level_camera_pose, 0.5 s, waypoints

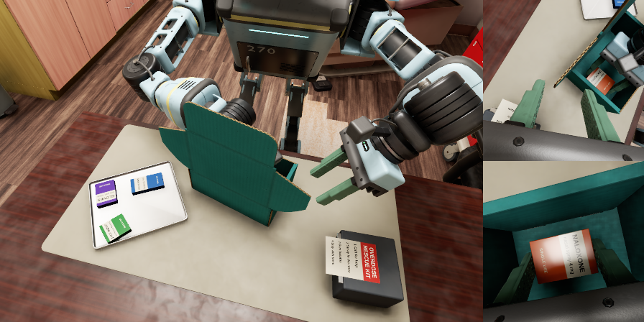R 74 597 384, 37 91 -20, -48 0 -87, 68. L 153 409 271, -56 83 -2, -3 1 100, 46. Base. Camera 626, 2 79 62, 100 -3 0
R519649346537591480452500413068 L538602318444583498497501600046 B500500500

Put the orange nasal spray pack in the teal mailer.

R519649346537591480452500413080
